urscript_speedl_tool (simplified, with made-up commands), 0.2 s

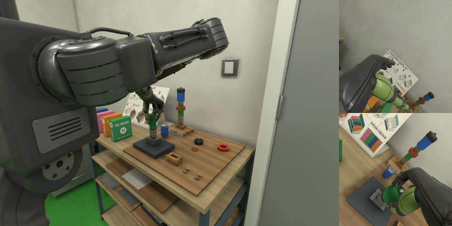R -85 246 729, -1 100 1, 49 0 87, 42, tips 15 19 124, 24 75 125, 6 76 125, -9 40 62, -21 40 56. L -446 -7 844, 95 25 18, 17 3 -98, 96, tips 15 12 123, 21 -106 124, 4 -106 125, -13 -107 122, -28 -104 102. Base. Camera 1213, 0 29 96, 100 1 0

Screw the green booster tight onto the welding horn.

right: speedl(in_tool([0.005, 0.002, 0.001, -0.01, 0.00, 2.06]), a=5)
right: rq_move(183)
right: set_thumb([-0.005, -0.035, 0.016])
right: set_index([0.000, 0.024, 0.005])
right: set_middle([0.002, 0.017, 0.013])
right: set_ring([0.000, 0.000, -0.007])
right: set_little([0.000, 0.005, -0.004])
left: speedl(in_tool([-0.001, -0.001, -0.001, 0.00, 0.00, 0.00]), a=5)
left: rq_move(0)
left: set_thumb([0.000, 0.000, 0.000])
left: set_index([0.000, 0.000, 0.000])
left: set_middle([0.000, 0.000, 0.000])
left: set_ring([0.000, 0.000, 0.000])
left: set_little([0.000, 0.000, 0.000])
set_base([0.000, 0.000, 0.00])
